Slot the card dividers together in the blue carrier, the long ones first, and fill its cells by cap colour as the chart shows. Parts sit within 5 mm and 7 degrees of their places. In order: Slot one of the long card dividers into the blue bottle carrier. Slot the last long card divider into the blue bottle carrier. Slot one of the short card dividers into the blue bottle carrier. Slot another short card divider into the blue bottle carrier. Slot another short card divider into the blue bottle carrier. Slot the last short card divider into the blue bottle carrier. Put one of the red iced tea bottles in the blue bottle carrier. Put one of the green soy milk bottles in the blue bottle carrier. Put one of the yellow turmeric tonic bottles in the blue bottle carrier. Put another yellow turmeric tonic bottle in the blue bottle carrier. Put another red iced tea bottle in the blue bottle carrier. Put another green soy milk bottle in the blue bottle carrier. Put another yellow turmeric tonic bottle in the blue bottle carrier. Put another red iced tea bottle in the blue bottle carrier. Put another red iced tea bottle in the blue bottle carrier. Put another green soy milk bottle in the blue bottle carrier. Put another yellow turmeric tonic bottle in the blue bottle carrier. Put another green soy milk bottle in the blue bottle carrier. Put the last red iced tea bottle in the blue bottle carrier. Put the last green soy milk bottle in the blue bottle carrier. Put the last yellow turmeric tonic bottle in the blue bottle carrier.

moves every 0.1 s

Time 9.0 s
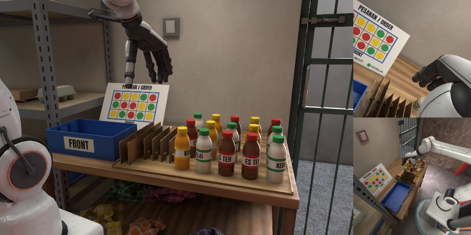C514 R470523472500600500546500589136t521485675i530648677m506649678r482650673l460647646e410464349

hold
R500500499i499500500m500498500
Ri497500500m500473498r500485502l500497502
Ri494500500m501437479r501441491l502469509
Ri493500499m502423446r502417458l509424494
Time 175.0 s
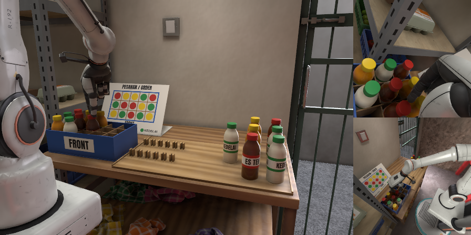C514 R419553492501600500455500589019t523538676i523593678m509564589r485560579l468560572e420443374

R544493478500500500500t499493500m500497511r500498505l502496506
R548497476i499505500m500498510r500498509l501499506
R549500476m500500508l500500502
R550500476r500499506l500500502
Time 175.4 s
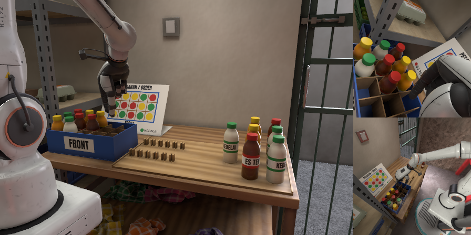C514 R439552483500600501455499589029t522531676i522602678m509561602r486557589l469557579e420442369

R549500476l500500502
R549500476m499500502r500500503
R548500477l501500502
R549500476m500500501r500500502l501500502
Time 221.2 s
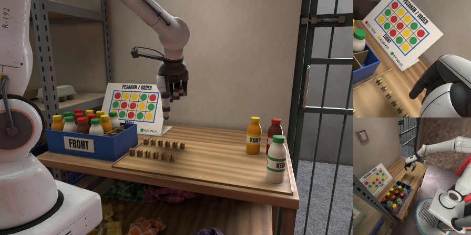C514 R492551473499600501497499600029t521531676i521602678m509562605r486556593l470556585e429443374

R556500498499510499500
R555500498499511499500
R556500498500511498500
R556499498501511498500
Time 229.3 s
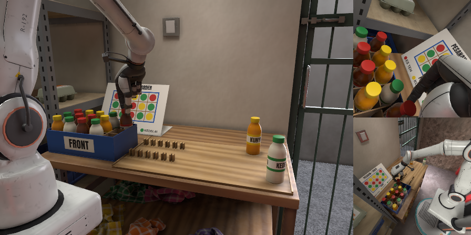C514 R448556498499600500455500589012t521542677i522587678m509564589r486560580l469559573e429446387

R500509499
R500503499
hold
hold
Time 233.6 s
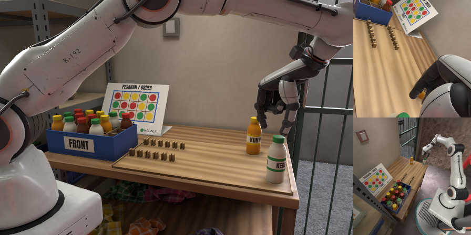C514 R568551423499600500455499589030t521530677i521603678m509562605r486557594l470556584e487476377

R508500494
hold
R499499500
hold
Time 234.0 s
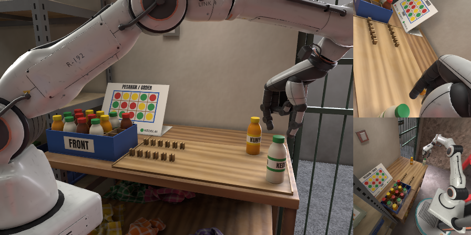C514 R570551421499600500455500589030t521530677i521603678m509562605r486557594l470556584e489479376

hold
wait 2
R498498500
R498498501
R498499501
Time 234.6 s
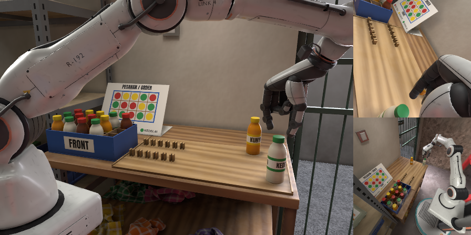C514 R570551421500600500455500589030t521531677i521603678m509562605r486557594l470556584e488479376

hold
hold
hold
R498506499t500505500i500496500
R498513499
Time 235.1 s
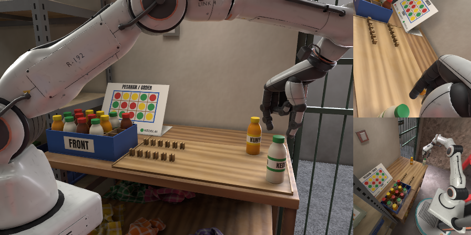C514 R570551421500600500455500589030t521531677i521603678m509562605r486557594l470556584e488479376

R498516499t500505500i500496500
R499513499t500504500i500496500
R499508499t500504500i500496500
Rt500504500i500496500
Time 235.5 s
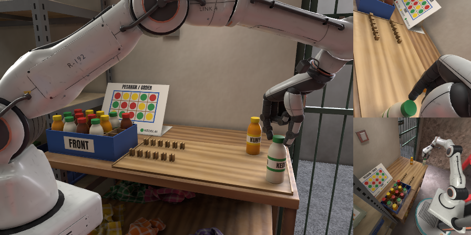C514 R570558421499600500455500589020t522538677i522597678m509562605r486557594l470556584e489480376

R498498500t500504500i500496500
Rt500504500i500496500
Rt500504500i500495500
Rt500505500i500495500
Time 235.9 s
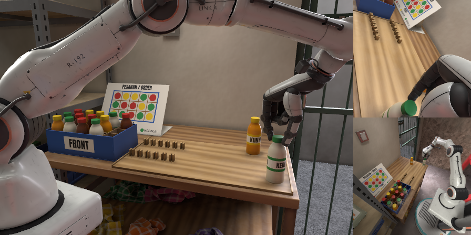C514 R570558421500600500455500589014t522542677i522593678m509562605r486557594l470556584e489479376

Rt499500500i500495500
Rt500508498i500493498m500500499r500500498l500500499
R499500500t501516495i502486495m500500495r500500496l501500496
Rt502524492i503480493r500500496l501501496
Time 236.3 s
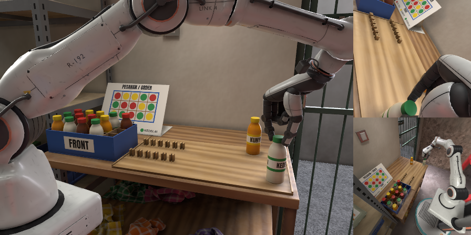C514 R570558421499600500455500589012t522543677i522590678m509562604r486557592l470556583e489479376

R498498500t502523493m500500495r500500496l501501496
R496492501i503479493m500500496r500500496l501501496
R491486503m500500496r500500496
R477482510m500500496r500501496l500501497
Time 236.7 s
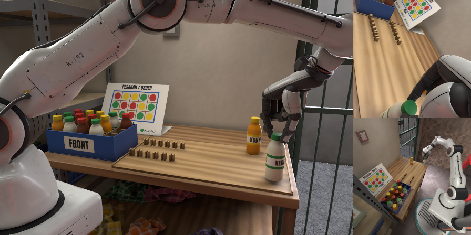C514 R569556422499600500455500589011t522544676i522590678m509562598r486557587l470557578e487477377

R462483517m500500496r500501496l500501497
R454484522m500500496r500501496l500501497
R452486522m500500496r499501496l500501497
R452488522m500501496
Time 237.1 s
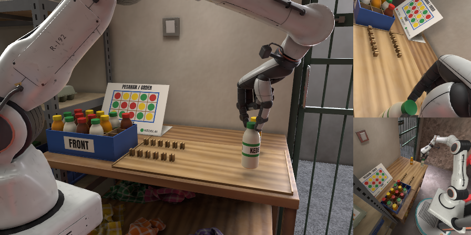C514 R553550430500600500455500589011t522544676i522590678m509562593r486558582l470558574e473463378

R451488522
R452487523m500501498r500502499l500501499
R452487522
R452488522
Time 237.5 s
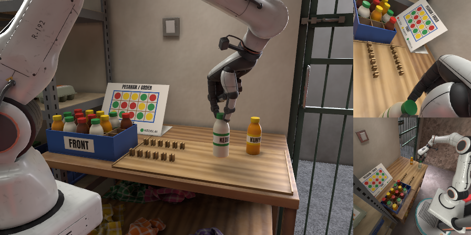C514 R530545441500600499455501589011t522544676i522590678m509564589r486560580l469560573e456452379

R453488522r499502499
R453488522
R452487522
R453488522
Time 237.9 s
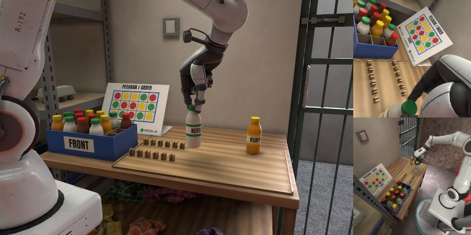C514 R512541450500600499455501589011t522544676i522590678m509564589r485561579l469560572e442446377

R453488522
R453488522
R453487522
R453488523
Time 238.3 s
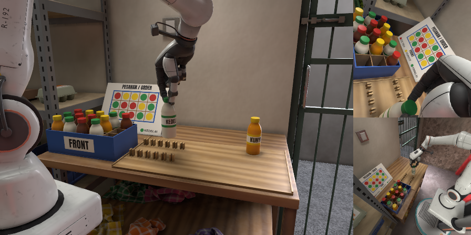C514 R492537460500600499455501589011t522544676i522590678m509564589r485561579l469560572e430443373

R453488522
R453488522
R453487522
R453488522
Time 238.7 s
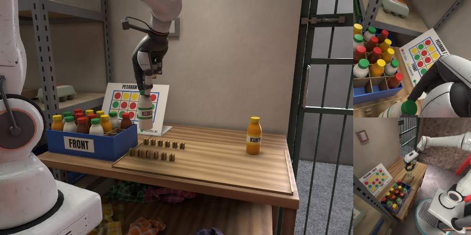C514 R471532470500600499455501589011t522544676i522590678m509564589r485561579l469560572e422442369

R453488523
R455489522
R458489520
R469494515
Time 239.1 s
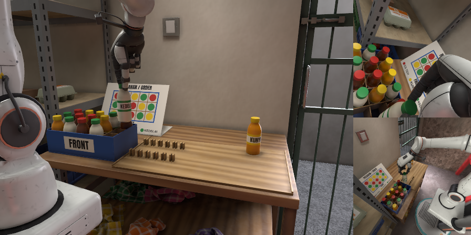C514 R449527481501600499455501589011t522544676i522590678m509564589r485561579l469560572e419442366

R480498510
R491500504
hold
hold
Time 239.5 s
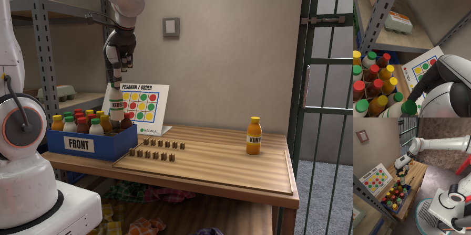C514 R443527484500600500455500589011t522544676i522590678m509564589r485561579l469560572e419442366

hold
hold
hold
R501499499
R502499499
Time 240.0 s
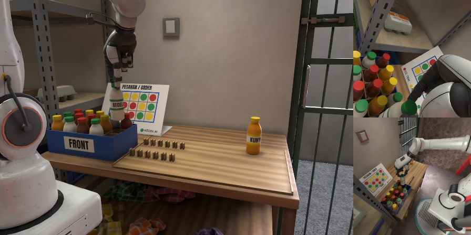C514 R443527484500600500455500589011t522544676i522590678m509564589r485561579l469560572e419442366

hold
hold
hold
R500506499
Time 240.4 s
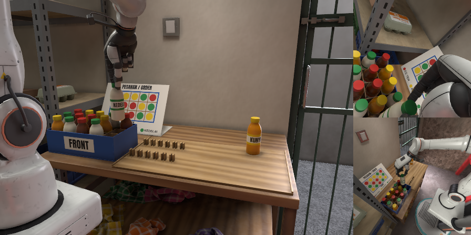C514 R444527484500600500455500589011t522544676i522590678m509564589r485561579l469560572e419442366

R500513498
R500520498501500500500
R500524499
R500527499
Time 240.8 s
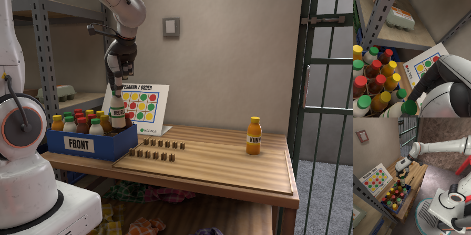C514 R444536484500600501455499589011t522544676i522590678m509564589r485561579l469560572e419442367

R500528499
R500530499
R500531499
R500530498
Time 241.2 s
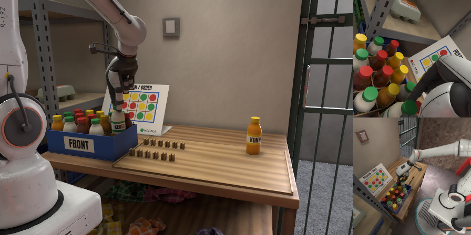C514 R443548484500600500455499589011t522544676i522590678m509564589r485561579l469560572e422443372

R500526498
R500517499
R500510499
R500504499
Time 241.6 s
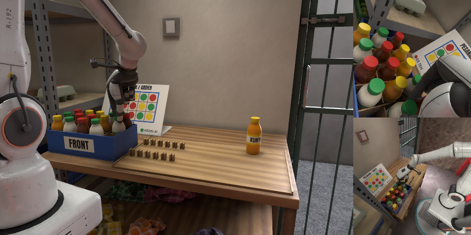C514 R443559484500600501455499589011t522544676i522590678m509564589r485561579l469560572e423443376

hold
hold
Rt501517495i503484495
R500498499t500506499i501495499
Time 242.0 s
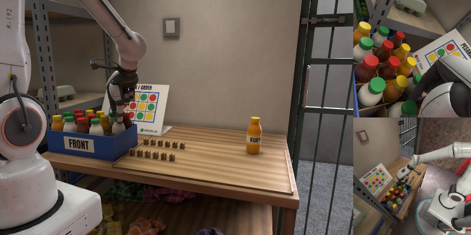C514 R443559484500600501455499589011t522544676i522590678m509564589r485561579l469560572e424443376

R500497499t500499500i500501500
R500496499t500499500
R501490499t500498500i500501500
R504484499t500498500i500502500
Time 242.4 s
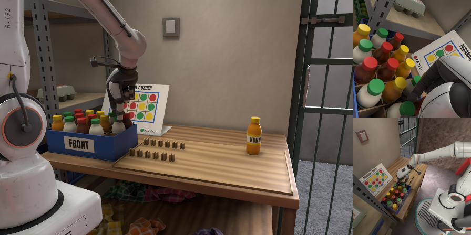C514 R444556484500600501455499589015t521541677i522593678m509564589r485561579l469560572e423443375

R519483498500501500500t500493500i500506500m500499502r500499502l500499502
R536487497500503500500t500490500i500510500m500499508l500500504
R548493496499504501500i500507500m500499508r500497508l500498505
R551498496499504501500m499500509r500498505l502497508
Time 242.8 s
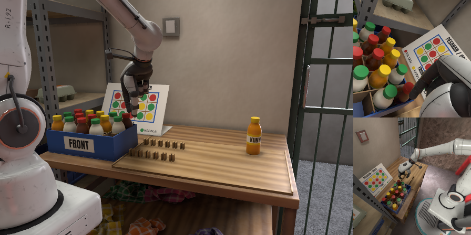C514 R460552483499600501459499591028t521532677i522602678m509562597r486558585l468558577e425443376

R553500496499504500500m499500508r501496506l501498505
R551499496500504499500t500499500m500500507r501498505
R551499495500504499500m500500503l500500502
R552499495500505499500m500500502r500500503l501500502
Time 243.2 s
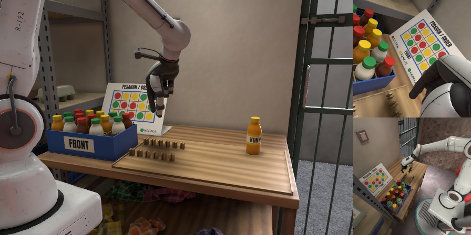C514 R480551481499600501464499593029t521531677i522602678m509562604r487556591l469557581e434445382

R551499496499505499500r499501502
R551499496499504499500r499501502l501499502
R552499496500504499500r500501502
R551499496500504499500
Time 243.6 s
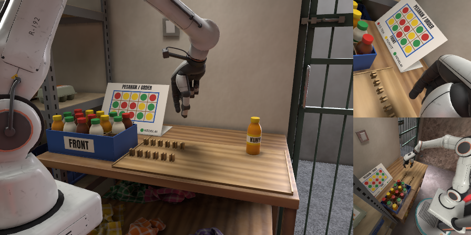C514 R505551479499600500471499596029t521531677i522602678m509562605r486557593l470556584e445449387

R550499496500504499500
R550499496500504499500
R551499496500504499500
R551499496500505498500
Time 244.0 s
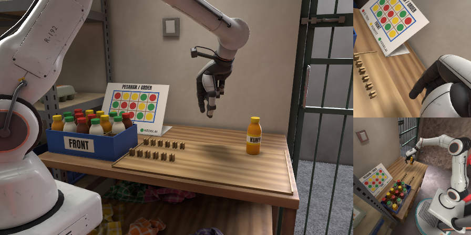C514 R528551478499600500477500597029t521531677i522602678m509562605r486557594l470556584e457456391

R550499496500505498500
R550498496500504499500
R551498496500504499500
R551499496500504499500
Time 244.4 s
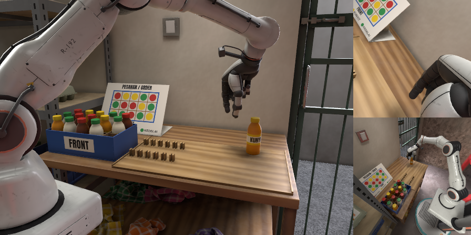C514 R551551476499600499483500599029t521531677i522602678m509562605r486557594l470556584e471467394

R549499496500504499500
R546499497500504499500
R533499498501503499500
R521499499501502499500
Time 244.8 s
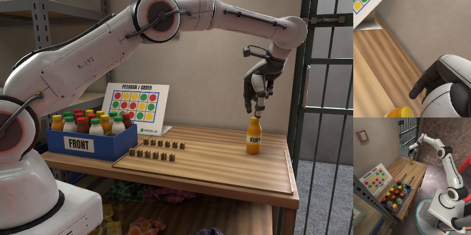C514 R568551474498600500488500599029t521531677i522602678m509562605r486557594l470556584e484482397

R509498500500501498500
hold
R498498500
hold
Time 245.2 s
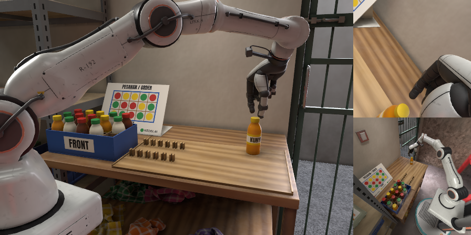C514 R570551474500600499489501599029t521531677i522602678m509562605r486557594l470556584e486484397

hold
hold
R498498500
R497498500
R498498500
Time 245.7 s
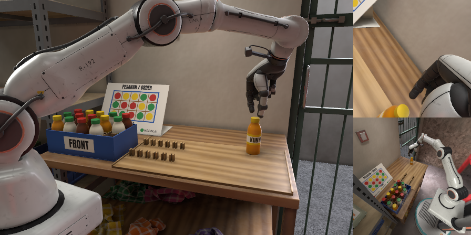C514 R569551474500600499489501599029t521531677i522602678m509562605r486557594l470556584e485484397

hold
hold
R498506500t500503500i499498500
R498513500t500505500i499496500
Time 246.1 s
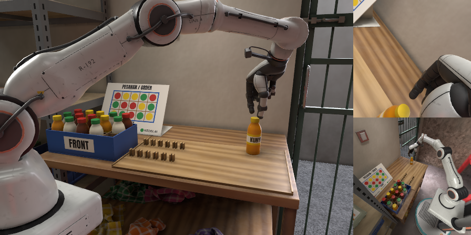C514 R569553475500600499489501599028t521532677i521601678m509562605r486557594l470556584e485484397

R499516500t500505500i500496500
R499514499t500504500i500495500
R499508499t500504500i500495500
Rt500504500i500495500
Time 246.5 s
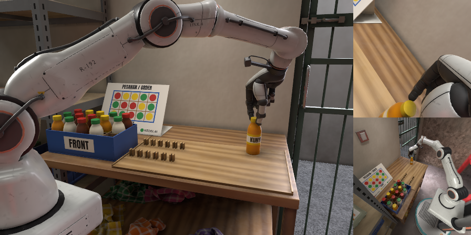C514 R569558475500600499488501599019t522538677i522596678m509562605r486557594l470556584e486485397

Rt500504500i500495500
Rt500504500i500495500
Rt500504500i500495500
Rt500501500i500495500
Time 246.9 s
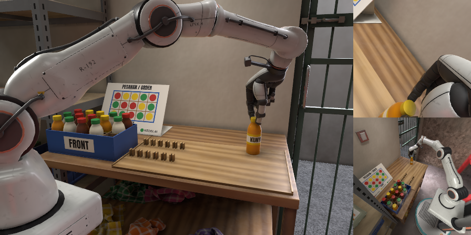C514 R570558474500600499489501599014t522541677i522591679m509562605r486557594l470556584e486484397

Rt500504499i500495499
R498500500t501513496i502488496m500500497r500501497l500500497
Rt502522493i503481493m500500495r500500496l501500496
Rt502523493i503480493r500500496
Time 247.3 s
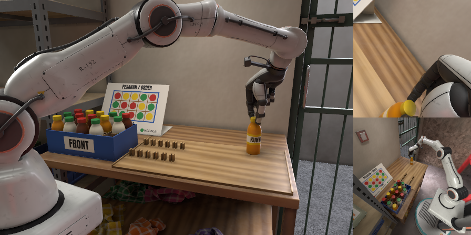C514 R569558475500600499489501599012t521542676i522589678m509562602r486557591l470556582e486484397

R499498499i503479493m500500495r499500496l501501496
R496492499m500500496r499500496
R491485499m500500496r500500496l501501497
R474481499500498500500m500500496r500501496l500501497
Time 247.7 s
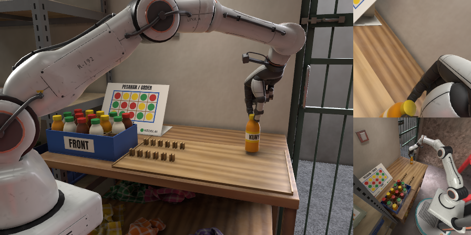C514 R567555474500600499488501599011t521543676i522589678m509562596r486557586l470557577e484482397

R458482498500496500500m500500496r500501496l500501497
R448483498500496500500m500500496r500501496l500501497
R447484497500496500500m500500496r500501497l500501497
R447486497500496501500
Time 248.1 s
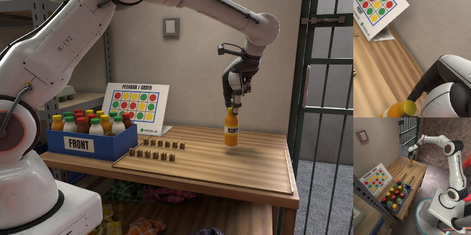C514 R548549474501600500483500599011t521543676i522589678m509562592r486558582l469558574e469465393

R446486497500496501500t503522494m500501497r499502498l500501498
R447485498500496501500
R447485497499496501500
R447486497499495501500m500501500r500502499
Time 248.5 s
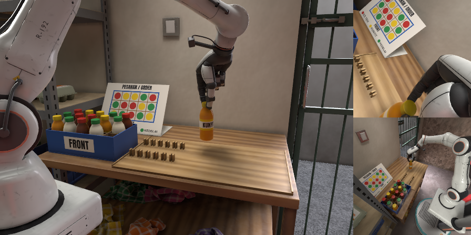C514 R522543473501600500477500597012t521543676i522589678m509563589r486560580l469559572e453453387

R447486498500495501500
R446486498500496502500
R447486497499496502500
R448486497499496501500
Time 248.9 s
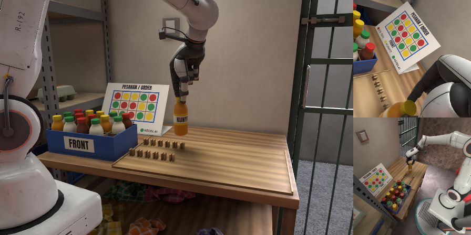C514 R499537472501600500471500596012t521543676i522589678m509564589r486561579l469559572e438446380

R447485498500496501500
R446485498500496502500
R448486497500495502500
R448486497500495501500
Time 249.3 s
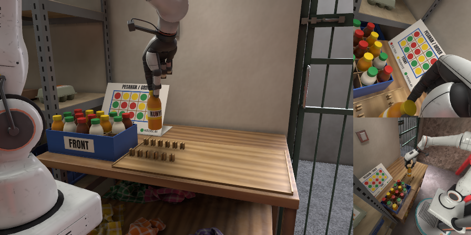C514 R479532472501600500465500594012t521543676i522589678m509564589r486561579l469559572e424443371

R448486497500496501500
R447487498500496501500
R448488498500496501500
R449491498500496502500
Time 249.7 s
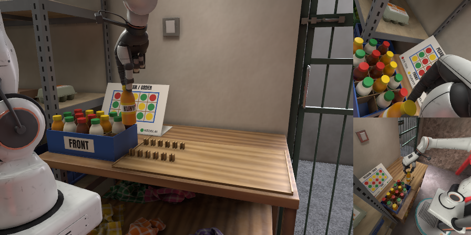C514 R456528471501600501460500592012t521543676i522589678m509564589r486561579l469559572e415442360

R452495498500496502500
R463499498500497501500
R477500498500498501500t504522493
R490500499
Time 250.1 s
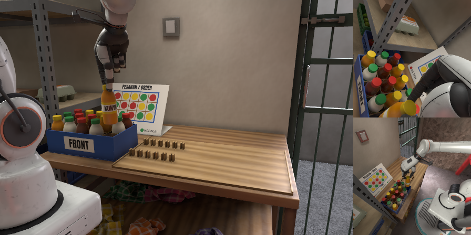C514 R439527470501600500455500590012t522543676i522589678m509564589r486561579l469559572e412443352

hold
hold
hold
hold
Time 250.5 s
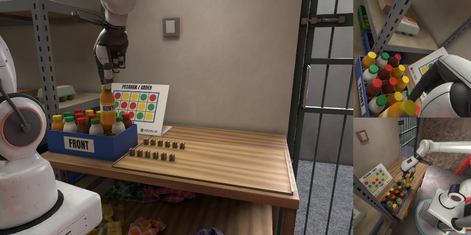C514 R439527471500600500455500590012t522543676i522589678m509564589r486561579l469559572e412443352

hold
hold
R501499499
hold
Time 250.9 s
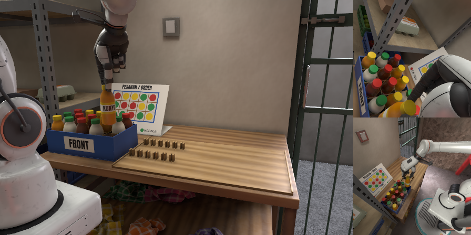C514 R439527471500600500455500590012t522543676i522589678m509564589r486561579l469559572e412443352

R501499499
hold
hold
R501506500
R501514500
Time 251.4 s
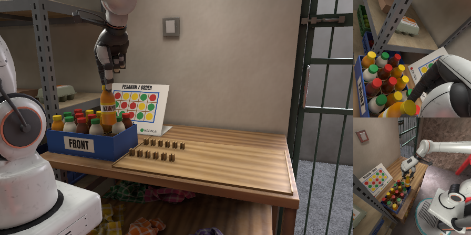C514 R439528471500600500455500590012t522543676i522589678m509564589r486561579l469559572e412443353

R501521500500500501500
R500524500
R500527499
R500528499
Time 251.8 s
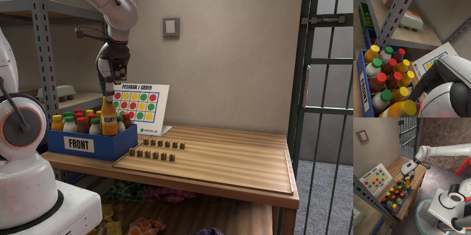C514 R439539471499600500455500589012t522543676i522589678m509564589r486561579l469559572e414442356

R500530499
R500532499
R500530499
R500526499
